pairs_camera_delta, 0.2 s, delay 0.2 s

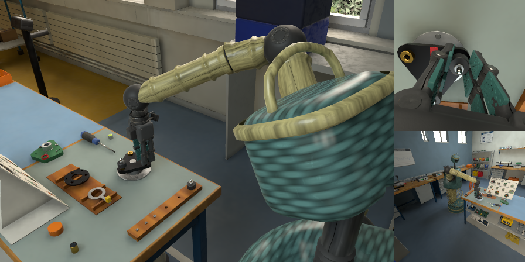R -183 89 1264, 4 85 53, 61 40 -68, 27. Base. Camera 805, -3 -85 -53

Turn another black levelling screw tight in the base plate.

position x=+0 y=+1 z=-1 rotation rx=-0.1 ry=-0.3 rz=-0.2 grip=+11 | base forward=+0 left=+0 turn_left=+0.0
